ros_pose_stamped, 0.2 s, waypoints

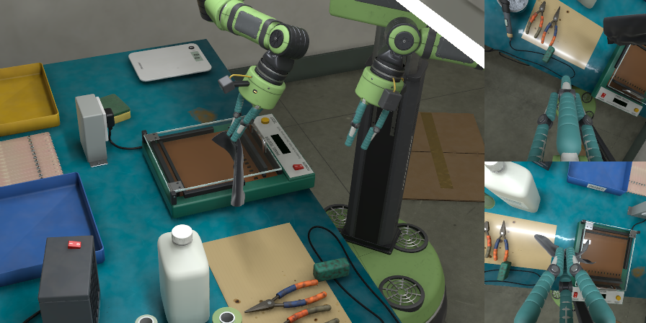R 572 -173 1016, 31 -35 -88, -8 -94 34, 5. L 506 67 1037, 31 -21 -93, 12 -96 25, 30. Camera 1810 391 1974, -73 -32 -60, -42 91 2
right_pose: {position: {x: 0.5718, y: -0.1733, z: 1.0163}, orientation: {x: 0.971, y: -0.013, z: 0.161, w: 0.178}}
right_gripper: {position: 0.0049}
left_pose: {position: {x: 0.5061, y: 0.0670, z: 1.0366}, orientation: {x: 0.979, y: 0.081, z: 0.148, w: 0.118}}
left_gripper: {position: 0.0304}

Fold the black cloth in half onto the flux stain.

right_pose: {position: {x: 0.5576, y: -0.1986, z: 1.0223}, orientation: {x: 0.968, y: -0.092, z: 0.138, w: 0.190}}
right_gripper: {position: 0.0000}
left_pose: {position: {x: 0.5061, y: 0.0668, z: 1.0372}, orientation: {x: 0.979, y: 0.080, z: 0.148, w: 0.118}}
